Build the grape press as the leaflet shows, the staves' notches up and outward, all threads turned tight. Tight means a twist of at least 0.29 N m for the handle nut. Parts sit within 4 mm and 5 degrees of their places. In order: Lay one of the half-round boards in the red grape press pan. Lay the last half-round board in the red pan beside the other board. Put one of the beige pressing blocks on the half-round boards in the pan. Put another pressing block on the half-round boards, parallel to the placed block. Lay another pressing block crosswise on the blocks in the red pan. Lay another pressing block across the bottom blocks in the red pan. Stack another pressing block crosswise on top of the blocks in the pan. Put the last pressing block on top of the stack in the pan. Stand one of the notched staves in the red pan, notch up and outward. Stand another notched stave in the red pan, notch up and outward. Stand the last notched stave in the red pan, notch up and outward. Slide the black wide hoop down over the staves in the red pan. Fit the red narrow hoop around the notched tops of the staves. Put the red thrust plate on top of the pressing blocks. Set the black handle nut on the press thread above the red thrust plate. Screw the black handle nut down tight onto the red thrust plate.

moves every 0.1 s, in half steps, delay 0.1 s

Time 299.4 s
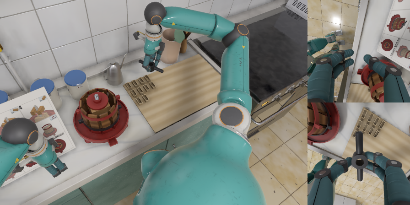C554 R506661410500600501542499591023t500480645i512520647m488519646e582619410 L434673314503600508436496577021t500519646i512481647m488482647e415614236

R406498448500434500500e401508505
R406500448500432500500e399510499
R406498448500432502500e401504489
R406498446500432502500e404490480
R406498446500432500500e405486472
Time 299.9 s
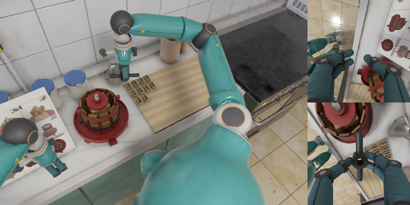C554 R481660396500600500480500598023t500480645i512520647m488519646e554621411 L434673314503600508436496577021t500519646i512481647m488482647e415614236

R404502447500432500500e401494467
R411502452500436502500
R427504458500446502500
R451512472502462502500
R474526485502480500500
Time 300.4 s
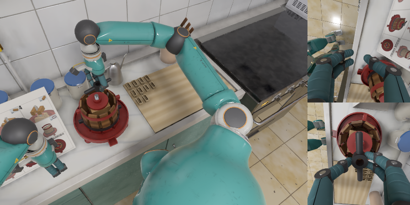C554 R458661384500600500431500572023t500480645i512520647m488519646e530620403 L434673314503600508436496577021t500519646i512481647m488482647e415614236

R491526495500492500500
hold
R500500500t500525489i500477490m500481492
hold
hold
R502508498500498502500
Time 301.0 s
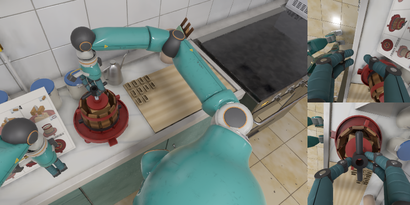C554 R456666383500600501426500568023t500480645i512520647m488519646e527622401 L434673314503600508436496577021t500519646i512481647m488482647e415613236

R504516499500496502500
R504516499500496500500
R502512500
R500512500
R500510500
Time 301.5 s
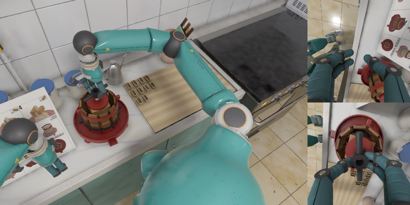C554 R457669382500600501425499566023t500479645i512520647m488519646e528624402 L434673314503600508436496577021t500519646i512481647m488482647e415614236

hold
hold
R500502500500520500500
R500502498500542500500
R500502498500566500500
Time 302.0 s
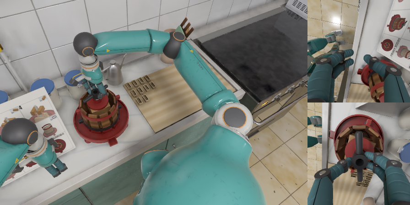C554 R456670382500600501428499570023t500479645i512520647m488519646e528625402 L434673314503600508436496577021t500519646i512481647m488482647e415614236

R500502498500584498500
R498502498500598498500
R499502496500602498500
R499502496500602500500
R499502496500600500500
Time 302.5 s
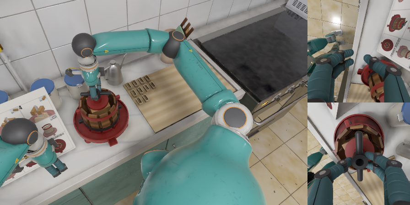C554 R456670382501600502498498600023t500480645i512520647m488519646e527623402 L434673314503600508436496577021t500519646i512481647m488482647e415614236

R498502498500584500500
R498502498500564500500
R498502498500542500500
R498502498498526500500
hold
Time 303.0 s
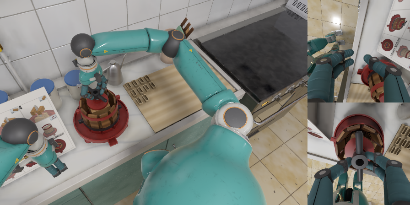C554 R456670382501600502562498579023t500480645i512520647m488519646e526622401 L434673314503600508436496577021t500519646i512481647m488482647e415614236

R498502498500502500500
hold
hold
R498502498502500498500t500513496i500488496m500490497
R499500496504500497500t500499500i500499500m500499500
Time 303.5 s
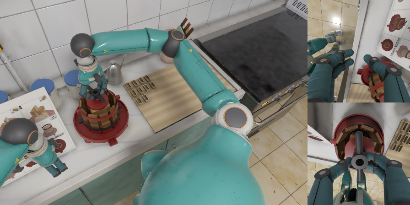C554 R456670382502600502566498575023t500480645i512520647m488519646e526622401 L434673314503600508436496577021t500519646i512481647m488482647e415614236

R499498496507498493500t500498500i500501500m500501500
R496494498511498489500t500497500i500502500m500502500
R496490498516498486500t500497500i500503500m500503500e471476474
R496488498518500484500t500493500i500507499m500507500e468466466
R497490496520500482500t500485500i500515499m500517499e465462459
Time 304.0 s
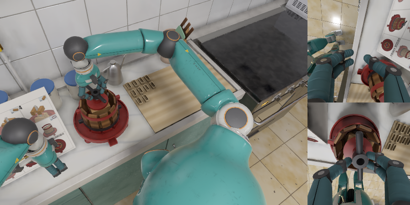C554 R455669382509599510565486575030t500476645i512524647m488523647e521619397 L434673314503600508436496577021t500519646i512481647m488482647e415614236

R494488499520498482500t500482500i500518500m500519500e467462458
R489496509513498490500m500514500e476474469
R479500520506496497500i500507500e484488480
R477500535502492500500t500497500
R483502552500490500500
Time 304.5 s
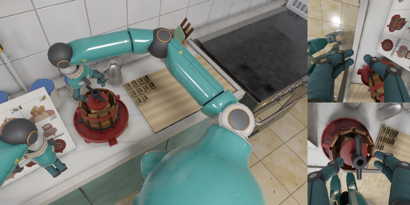C554 R453667383520595524562469572068t500457645i512542647m488542647e514612388 L434673314503600508436496577021t500519646i512481647m488482647e415613236

R498502564500488500500
R517502571500488500500
R543500562500486502500
R563500544502486502500
R573500513502486500500
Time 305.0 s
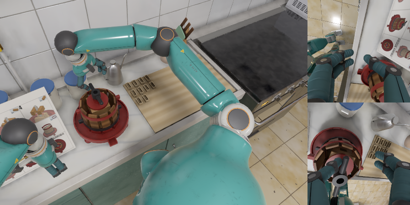C554 R455667399517595526553469579071t500454645i512543647m488543647e519613393 L434673314503600508436496577021t500519646i512481647m488482647e415614236

R573500483500486500500t500502500
R556500455500486500500
R534502436500486498500t500502500
R504502424498486498500
R475502424498486498500t500499500
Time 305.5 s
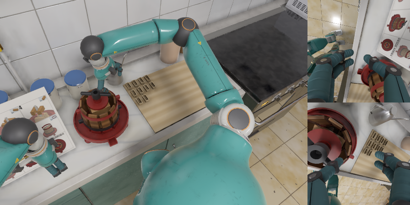C554 R471667394513595529543469585068t500457645i512543647m488543647e534610401 L434673314503600508436496577021t500519646i512481647m488482647e415614236

R449502441500486498500
R428502463500486500500t500497500
R418500494500486500500e443504460
R421500522500486500500t500497500e450506463
R437502550500486502500
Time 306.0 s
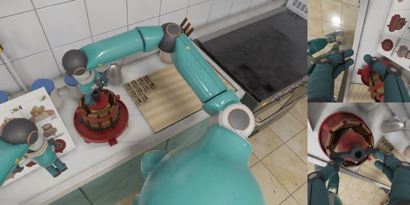C554 R457668381510595530531468590069t500457645i512543647m488543647e520610393 L434673314503600508436496577021t500519646i512481647m488482647e415614236

R459502569500486502500
R490502579500486502500
R516502577502486502500
R545500562502486502500t500502500
R566502539500486500500
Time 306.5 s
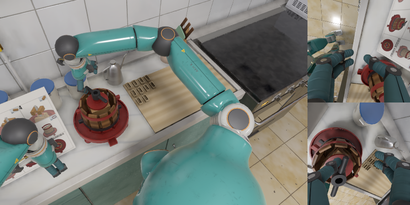C554 R449668398506595530519469593072t500453645i512543647m488543647e519613393 L434673314503600508436496577021t500519646i512481647m488482647e415614236

R574500507500486500500t500503500
R571500477500486500500t500503500
R553502448500486500500
R531502431500486498500
R498502423500486498500
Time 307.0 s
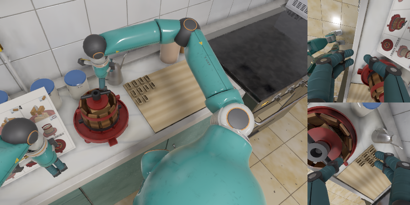C554 R466668398501595531506469595068t500458645i512543647m488543647e536611403 L434673314503600508436496577021t500519646i512481647m488482647e415613236

R469502426500486498500
R443502440500486500500t500498500e442494466
R426500464498486500500t500497500
R420500496498486500500
R422500524500486502500
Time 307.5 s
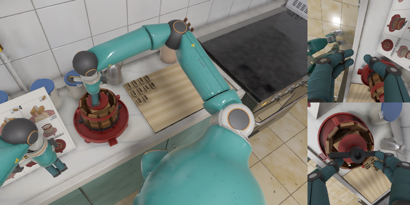C554 R456669382498595531493469595069t500457645i512543647m488543647e525610396 L434673314503600508436496577021t500519646i512481647m488482647e415614236

R441502553502486502500t500499500
R463502572502486502500
R494502576500486502500
R523500573500486500500t500502501
R549500555502486500500
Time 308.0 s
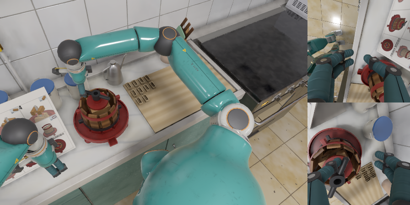C554 R443669395494595530481469593073t500453645i512543647m488543647e520614394 L434673314503600508436496577021t500519646i512481647m488482647e415614236

R566500533502486500500t500503500
R572502501500486500500t500503500
R568502472500486500500
R549502444500486500500
R525502427500486500500
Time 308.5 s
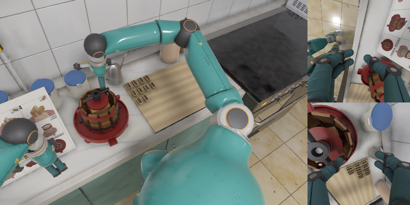C554 R459669400489595530469469590068t500458646i512543647m488543647e537613404 L434673314503600508436496577021t500519646i512481647m488482647e415614236

R494502421500486498500
R467500425498486498500t500498499
R441500444498486500500t500497499
R426500466500486500500
R420502498500486500500t500498500
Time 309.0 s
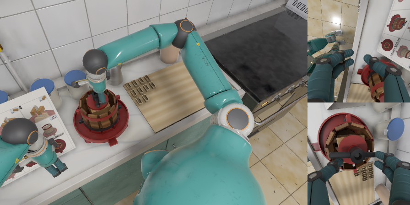C554 R458670383486595528458469585068t500458646i512543647m488543647e530612400 L434673314503600508436496577021t500519646i512481647m488482647e415614236

R426502527500486502500
R445502555500486502500
R467500570500486502500
R499500574500486502500t500502500
R527500570502486500500
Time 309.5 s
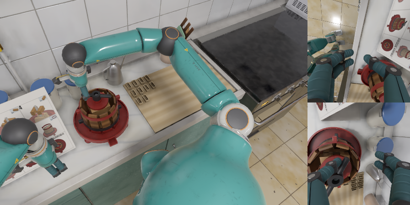C554 R440670388483595526447469579072t500454645i512543647m488543647e522616396 L434673314503600508436496577021t500519646i512481647m488482647e415614236

R552500549502486500500t500503500
R567502525500486500500t500503500
R573502493500486500500
R567502466500486500500
R546502443500486500500
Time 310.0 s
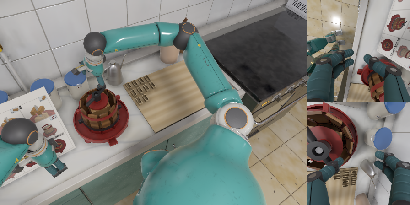C554 R453670400479595523436469571068t500458645i512543647m488543647e537616405 L434673314503600508436496577021t500519646i512481647m488482647e415614236

R525502431500486500500t500498500
R501502432500488498500t500497500
R483500441500490498500
R475500457498492500500t500497501
R477500473
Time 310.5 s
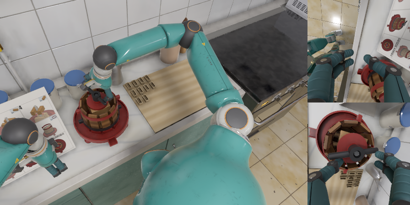C554 R458671384477595521428469562069t500457645i512543647m488543647e538615405 L434673314503600508436496577021t500519646i512481647m488482647e415614236

R487500488500498500500t500498500
hold
R498500500
Rt500501500
R500502500498500498500
R498506502488500486500t500502500
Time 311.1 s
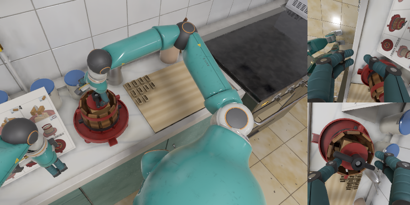C554 R455671380476595520427469561072t500454646i512543647m488543647e534615404 L434673314503600508436496577021t500519646i512481647m488482647e415614236

R496510503479500475500
R493514505474500468500t500502500
R493514507474506470500
R495510507482532484500e475504487
R499504508493564493500
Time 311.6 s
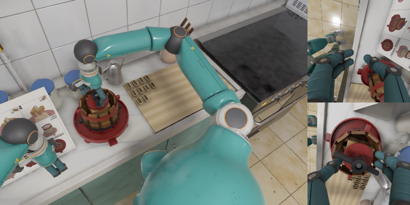C554 R454673380495600504424493564071t500455646i512543647m488543647e527619401 L434673314503600508436496577021t500519646i512481647m488482647e415614236

R501498506500590498500t500502500
R501500506500602500500
R501500506500602500500
R501500506498600500500
R501500506498596500500
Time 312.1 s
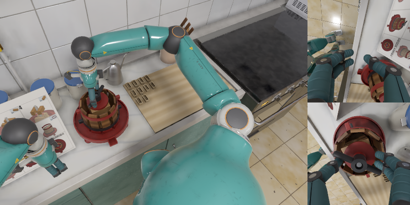C554 R454674382500600500493500600070t500456646i512543647m488543647e527617400 L434673314503600508436496577021t500519646i512481647m488482647e415613236

R501500506500596500500e502484496
R501500504500596498500
R501498504498590500500
R501500504498570500500t500501499
R502500502500544500500
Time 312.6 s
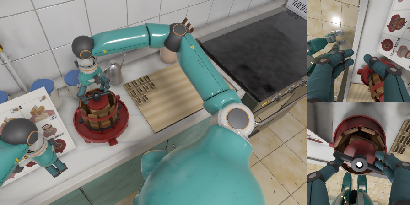C554 R455674383500600500572500570070t500456646i512543647m488544647e528614400 L434673314503600508436496577021t500519646i512481647m488482647e415613236

R500500502500524500500m500499500
hold
hold
hold
R502500500500528500500t500502500m500498500
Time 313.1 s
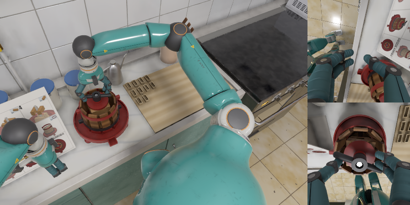C554 R455674384500600500584500554071t500456645i512543647m488544647e528614400 L434673314503600508436496577021t500519646i512481647m488482647e415613236

R502500502500552500500t500502501
R502498502500542500500
hold
Rm500496500
Rt500503500i500498500m500497500
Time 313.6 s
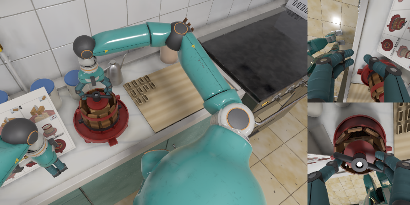C554 R455674384500600500594500535072t500455646i512543647m488545647e529613400 L434673314503600508436496577021t500519646i512481647m488482647e415613236

Rt500507500i500495500m500495500
Rt500508499
R500500500500504498500
R502500500500494498500t500506500i500499500
R502486502500484498500t500504500i500501500
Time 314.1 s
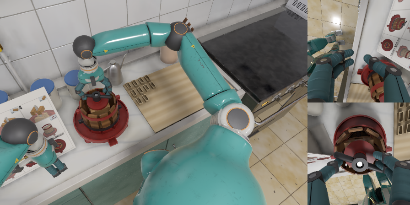C554 R455674384500600500593500538068t500457645i512538647m488545647e528613400 L434673314503600508436496577021t500519646i512481647m488482647e415613236

R502462500500478500500t500502500i500502500m500496500
R504446499500482500500m500499500
R513444494500492500500t500497500i500504500m500502500e511468493
R532452488
R536470486
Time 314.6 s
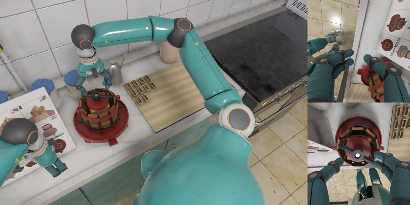C554 R457663383500600500587500550067t500458646i512541647m488542647e530609399 L434673314503600508436496577021t500519646i512481647m488482647e415613236

R521492493
Rt500499500
hold
R502500498t500496500i500503500m500503500
R519496492t500490500i500510500m500510500
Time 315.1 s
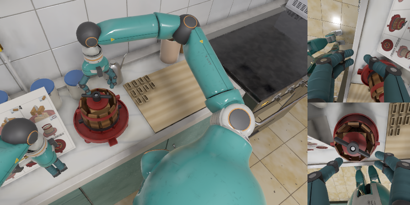C554 R461661382500600500587500550070t500456646i512543647m488543647e534606400 L434673314504600508436496577021t500519646i512481647m488482647e415613236

R538492487m500510500
R561488478
R578486470
R587484467
R587484469
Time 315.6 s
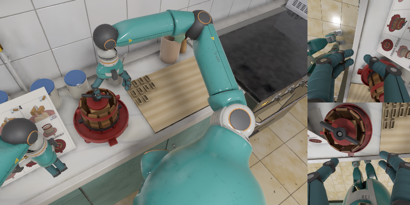C554 R476658376499600500587500550089t500447646i512552647m488553647e544604403 L434673314503600508436496577021t500519646i512481647m488482647e415613236

R570488475
R547492482e536486501
R523496491e518490498
hold
hold
